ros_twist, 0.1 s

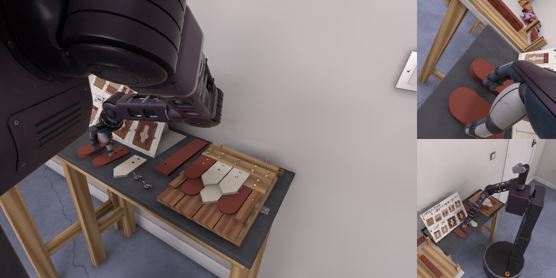R 430 145 43, 0 0 -100, 44 90 0, 62, tips 13 2 105, 20 77 106, 5 77 105, -8 34 55, -18 33 50. Base. Camera -153 -272 475, 86 11 -50, 16 -98 6

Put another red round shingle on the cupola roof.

twist: {linear: {x: 0.001, y: 0.003, z: -0.031}, angular: {x: 0.00, y: 0.00, z: 0.00}}
gripper: {position: 0.062}
thumb: {thumb_x: 0.000, thumb_y: 0.000, thumb_z: 0.000}
index: {index_x: 0.000, index_y: 0.000, index_z: 0.000}
middle: {middle_x: 0.001, middle_y: -0.016, middle_z: -0.001}
ring: {ring_x: 0.000, ring_y: 0.000, ring_z: 0.000}
little: {little_x: 0.000, little_y: 0.000, little_z: 0.000}
cmd_vel: {linear: {x: 0.000, y: 0.000}, angular: {z: 0.00}}
